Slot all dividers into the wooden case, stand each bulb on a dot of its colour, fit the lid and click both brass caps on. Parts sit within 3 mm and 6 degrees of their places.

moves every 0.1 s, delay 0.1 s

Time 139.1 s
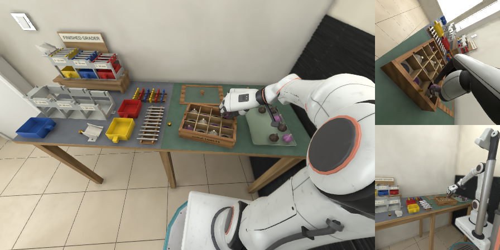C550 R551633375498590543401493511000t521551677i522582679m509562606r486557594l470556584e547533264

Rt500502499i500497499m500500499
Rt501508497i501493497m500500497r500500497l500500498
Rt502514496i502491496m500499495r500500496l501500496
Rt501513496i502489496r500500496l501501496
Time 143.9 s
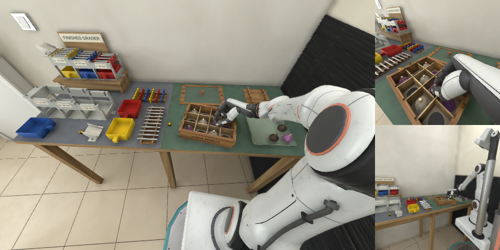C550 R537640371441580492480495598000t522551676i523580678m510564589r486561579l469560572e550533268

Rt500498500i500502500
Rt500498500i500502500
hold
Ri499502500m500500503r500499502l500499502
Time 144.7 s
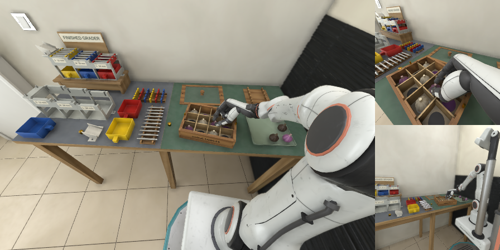C550 R537640371441581492480495598003t521549676i522583678m510563597r486559587l468557577e550533268

Rm499499505l501500502
R500494500r500499502l501500502
R501487500i499502501r500499502l500499502
R501478499i499500501m500500502r500499502l501499503
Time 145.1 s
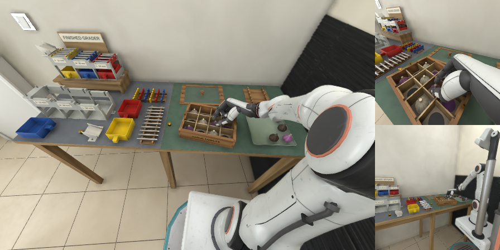C550 R537638371441581492480495598004t521549676i522586678m509562601r486558590l469557580e549533267

R504472498m500500503r500500503l501499503
R512478496501498498500
R524487494502497495500m500500502r500500502l500500502
R536495490503496492500l500500502
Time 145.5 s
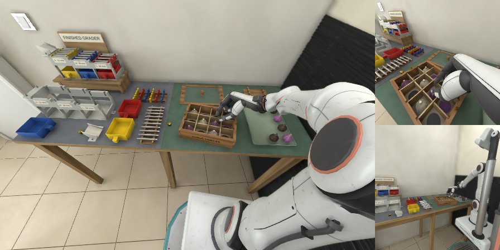C550 R543629370444583493478494597004t521548676i522585679m509562604r486557593l470556583e547532262

R547497487505495490500
R554499485505494488500
R559499484505493486500
R561499484505492486500
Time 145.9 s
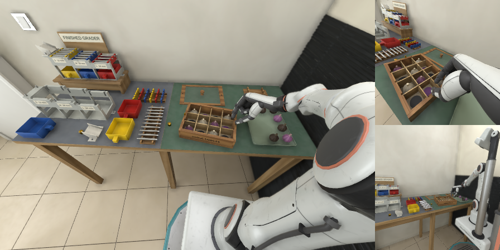C550 R566629364460592496469490594003t521548676i522585679m509562605r486557594l470556585e549533262

R560499484505493486500m500500501
R561500483505493486500
R559500483505493486500
R557500484505493486500
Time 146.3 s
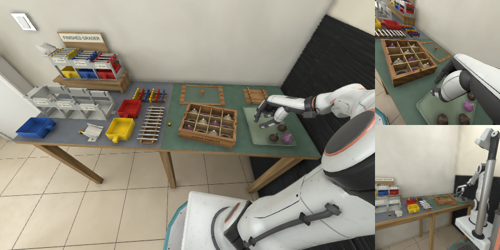C550 R593629358479598502457489590003t521548676i522585679m509561606r486557594l470556585e554533264

R551500486504494487500
R541502489503495490500
R531506491502496492500
R517509495501498495500
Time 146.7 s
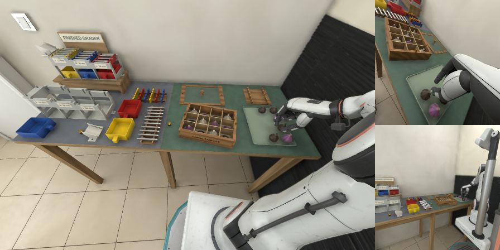C550 R612630353493599507449490586003t521548676i522585679m509561606r486557594l470556585e559534266

R506511498
R502508499
hold
hold
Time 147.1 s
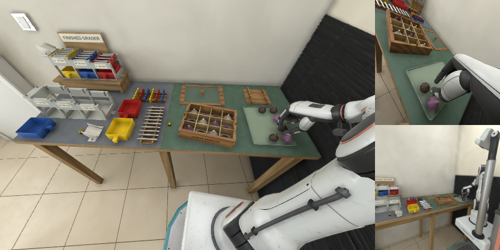C550 R614633352495600507449491585003t521548676i522585679m509561606r486557594l470556585e560535266

hold
hold
R496503499
R493507499
R491511498
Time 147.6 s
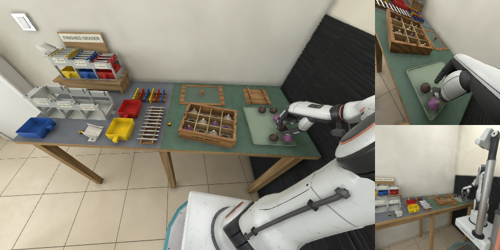C550 R613635352495600507449491585003t521548676i522585679m509561606r486557594l470556585e560535266

R490513498500500499500
R493512498
R497509499t500501501i501495500
R499507500t500504501i501493500
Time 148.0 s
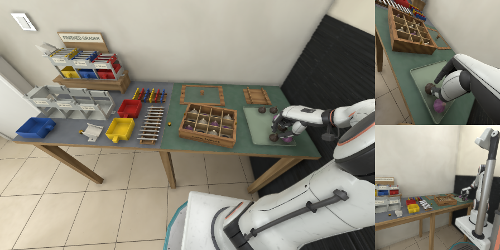C550 R610640352496600507449492585003t521548676i522584679m509561606r486557594l470556585e559534266

R499505500t500504500i501493499
Rt500506500i501493500
Rt500505498i501495498m500500499
Rt501509497i502490496m500500496r500500497l501500497
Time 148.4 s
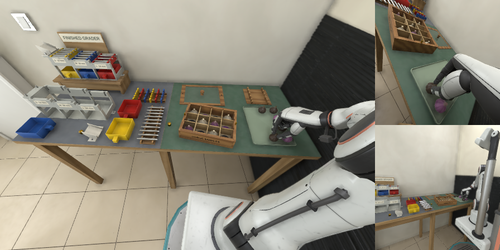C550 R610641352496600507449492585000t521551678i523579680m509562606r486557594l470556585e559535266

R500501499t501514495i502486494m500499495r500500496
Rm500500495r500500496l501501496
Rm500500495r500500496l501501496
R500499500m500500495r500500496
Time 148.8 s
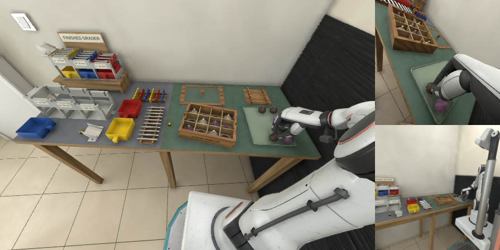C550 R610641352496600507449492585000t521551677i523579678m509562599r486557589l470557580e560535266

R500493500t502513496m500500496r500501496l500501497
R499485500m500500496r500501496l500501497
R497470500m500500496r500501496l500501497
R492460501m500500496r500501496l500501497
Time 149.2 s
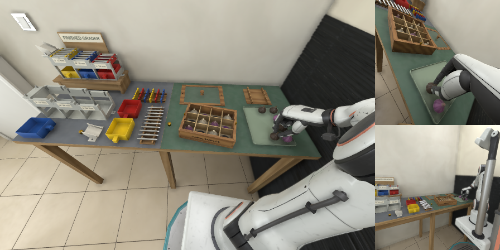C550 R610635352496600507449492585000t521551677i523579678m509562594r486558584l470558576e557534265

R480459505m500501496r499501497l500501497
R465468509
R450480513m500502498r499502498l500501498
R438491515
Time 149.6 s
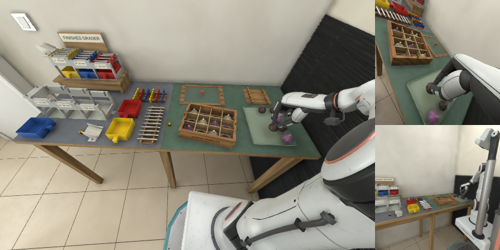C550 R595621356496600507449492585000t521551677i523579678m509563590r486559581l469559573e546532258

R435498516
R433500517
R434500516
R435499516
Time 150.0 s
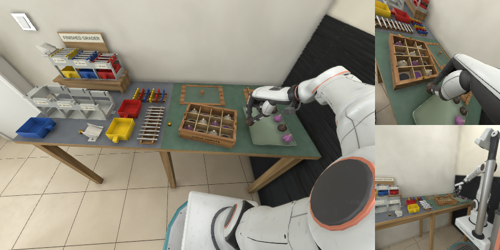C550 R567620362497600506449493586000t521551677i523579678m509564590r485560580l469560572e539532248

R433499517
R435499517
R434500516
R434499517502500502500
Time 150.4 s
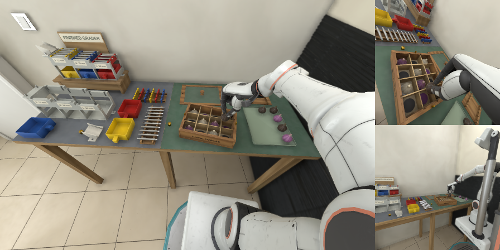C550 R538620370497600506449494586000t521551677i523579678m509564590r485560580l469560572e540533243

R436499517
R437499516
R447500513
R459501510
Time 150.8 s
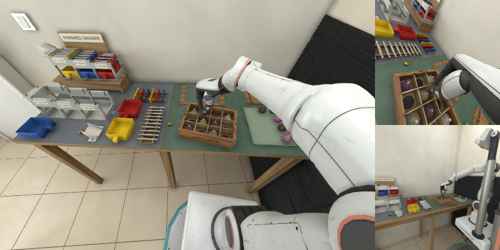C550 R512620376497600506449493586000t521551677i523579678m509564590r485560580l469560572e543532247

R476506506
R489509503
R497507501
hold
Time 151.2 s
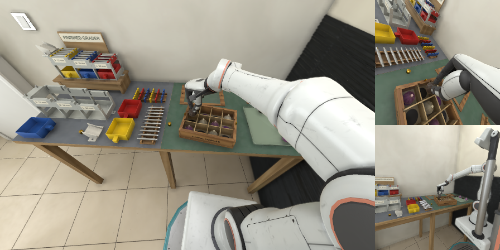C550 R505623378496600507449492586000t521551677i523579678m509564590r485560580l469560572e543532250

hold
hold
hold
hold
R502499500
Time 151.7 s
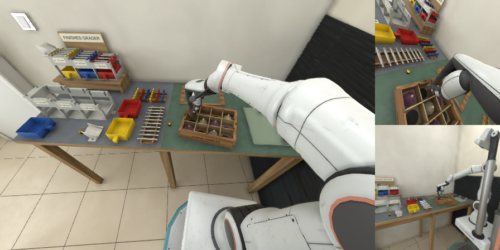C550 R505623378495600507449492585000t521551677i523579678m509564590r485560580l469560572e543532250

hold
R501499500
hold
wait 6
R500504499
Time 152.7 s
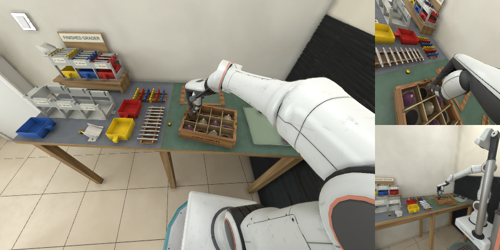C550 R505623378495600507449492585000t521551677i523579678m509564590r485560580l469560572e543532250

R499511498
R499521498
R500527498
R501527498
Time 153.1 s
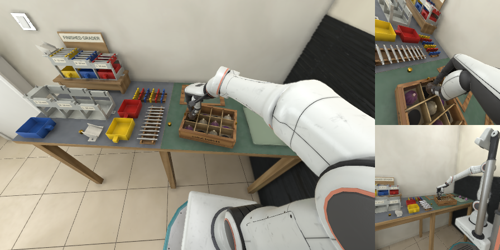C550 R505632378496600507449492585000t521551677i523579678m509564590r485560580l469560572e543532252

R501523499501500500500
R501516500
R500511499t502510497i502490497r500501499
R500504499t501503499i501497499r500501500
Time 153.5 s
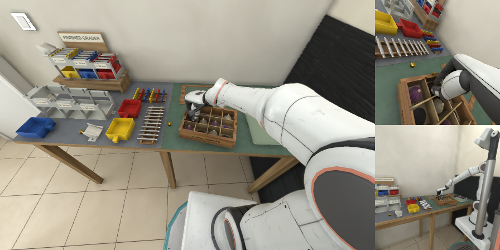C550 R505640377496600507449491585000t521551677i523579679m509564590r486560580l469560572e543532256

Rt500499500i500501500r500499500
Rt500498500r500499500
Rt500498500i499501500
Rt500498500i499502500
Rt500497500i499504500
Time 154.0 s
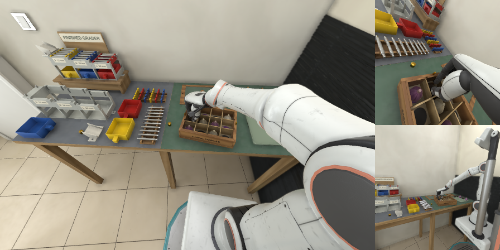C550 R504640377496600508449491585002t521549677i523581679m509564590r486560580l469560572e543532256

hold
Rt500499500
Rt500501500i500502500m500501504r500500505l500499502
Rm500498509r500499505l501497508
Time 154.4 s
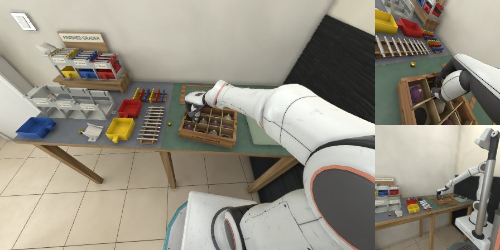C550 R505640377496600508449491585006t521547677i522584679m509564590r486560580l469560572e543532256

Rm500499506r500498510l501498505
Rm499498509l501498507
Ri500499499m499499507r500499506l501499506
Rm500498506l501498504
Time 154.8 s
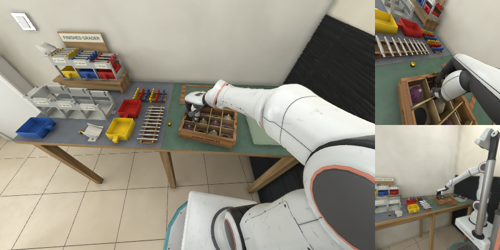C550 R504640377496600508449491585005t521548677i522586679m509562600r486557590l469556580e543532256

Rm500500503r500500503l500500502
R501493500l500500501
R501486500m500501501
R502477500l501500501
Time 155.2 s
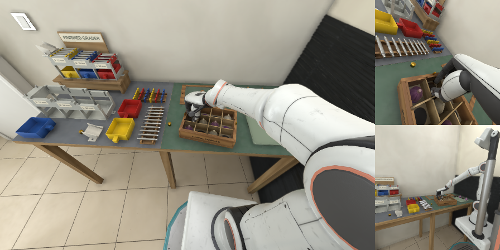C550 R505638378496600508449491585004t521548677i522585678m509561605r486557593l469556584e543532254

R506473500
R517480502
R530490506
R545498510
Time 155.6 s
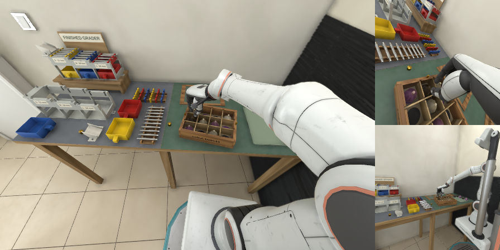C550 R509629378496600508449491585004t521548677i522585678m509562605r486557594l470556585e543532252

R556500513
R562500513
R565500514
R564500514
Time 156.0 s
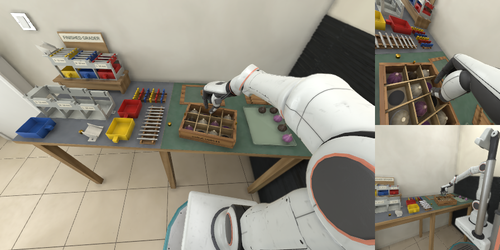C550 R534629384495600508449490585004t521548677i522585678m509562605r486557594l470556585e544532259

R564500514499500499500
R564500513
R565500514
R564500514
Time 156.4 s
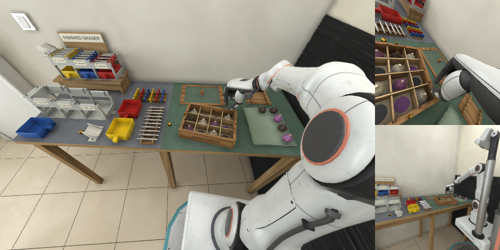C550 R561629391495600507448491585004t521548677i522585678m509562605r486557594l470556585e551534272

R564500514
R563500513
R563500513
R561500513
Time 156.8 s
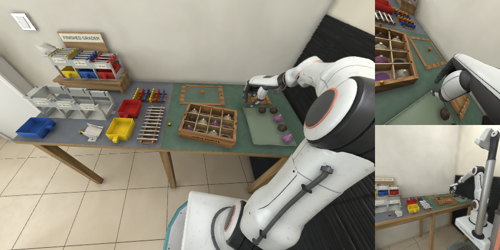C550 R589629397495600507448491585004t521548677i522585678m509562605r486557594l470556585e563540285

R559500513
R549501510
R536503507
R520507504
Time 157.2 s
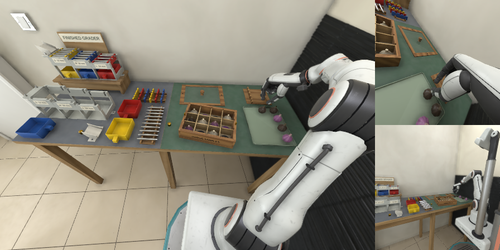C550 R613630402494600507448491585004t521548677i522585678m509562605r486557594l470556585e576549294

R508510502
R500507500
hold
hold
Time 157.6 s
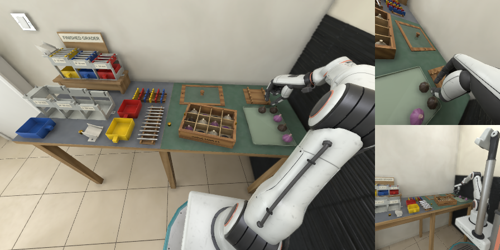C550 R617633403495600507448491585004t521548677i522585678m509562605r486557594l470556585e577550295

hold
hold
hold
R498498499
hold
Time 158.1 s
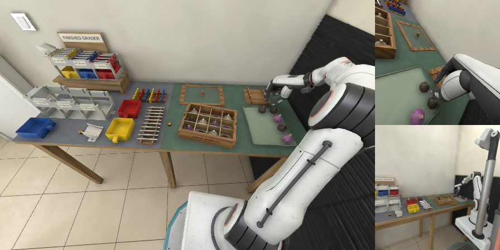C550 R616633403495600507448491585004t521548677i522585678m509562605r486557594l470556585e577550295

hold
hold
R496502498
R493506498
R489510497
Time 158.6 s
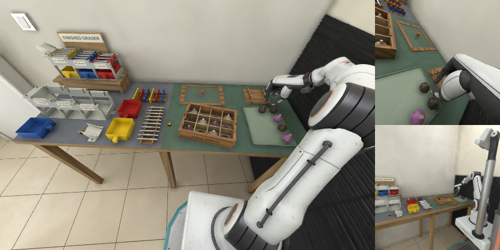C550 R615634403495600507448491585004t521548677i522585678m509562605r486557594l470556585e576549294

R489513497
R492513497
R497510498t501503500i500499500
R499507499t500505500i500497500
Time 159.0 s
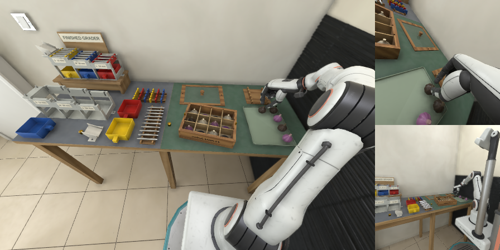C550 R612639402496600507448491585004t521548677i522585678m509562605r486557594l470556585e575549294

R500504499t500505500
R500502499t500505500i500496500
Rt500502500i500496500
Rt500502499i500499499
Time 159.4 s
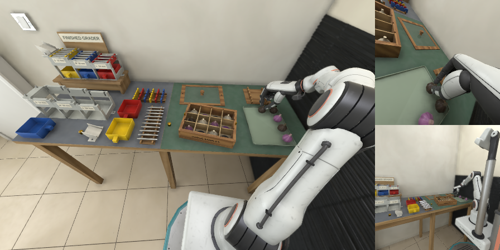C550 R612641402496600507448491585000t521553677i522582678m509562605r486557594l470556585e575549294

Rt501507498i501495498m500500498r500500498l500500498
Rt501512496i501491497m500499495r500500496l500500496
R499499499t501512496i502489497m500500495r500500496l501500496
R499498499t501512496m500500495r500500496l501501496
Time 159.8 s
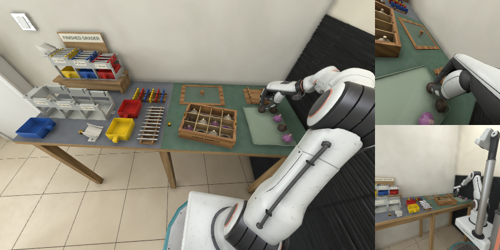C550 R612641402496600507448491585000t521554676i523581678m509562602r486557591l470556582e575549294

R499493499i502489496m500500496r500500496l501501496
R499485499m500500496r500500496
R497471498m500500496r500501496l500501497
R494460497m500500496r500501496l500501497
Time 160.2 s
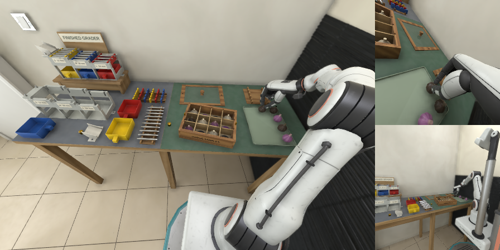C550 R611637402495600507448491585000t521554676i523580678m509562597r486557586l470557577e574548293

R482458492m500500496r499501496l500501497
R468466485m500500496r499501496l500501497
R454480479
R445491475m500501497r500502498l500501498
